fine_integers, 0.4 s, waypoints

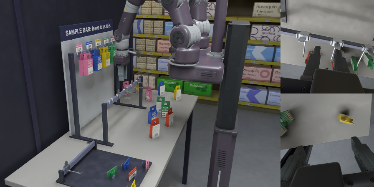R 217 -379 1078, 0 0 -100, -1 -100 0, 94. L 406 61 1088, -1 1 -100, 2 -100 -1, 28. Base. Camera -136 1253 1480, 32 -88 -35, -94 -35 1
21659,-37855,107827,-31403,120,-7,9400,40554,6094,108828,-31333,-246,215,2833,0,0,0

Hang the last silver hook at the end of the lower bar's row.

21682,-37737,107873,-31429,117,-12,9400,41302,21856,108983,-31316,-144,263,3133,-1,0,-1
